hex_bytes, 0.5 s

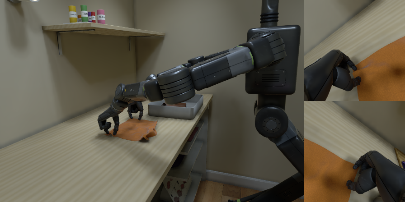R -98 376 1168, -3 100 -6, -88 0 48, 22, tips 15 21 124, 15 73 125, 6 43 74, -10 40 66, -21 39 59. L -195 376 955, 4 100 7, 93 -1 -37, 10, tips 15 -29 124, 15 -64 125, 7 -43 72, -10 -41 64, -21 -39 58. Base. Camera 1191, 0 24 97, 100 2 0

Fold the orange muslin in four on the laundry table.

7FD7FC828800800800EEE8028347FD8027CF7FF800800800800800800800800800800800800800800800F1A7FE7A87F080D84B7ED80080080080180180E800800800800800800
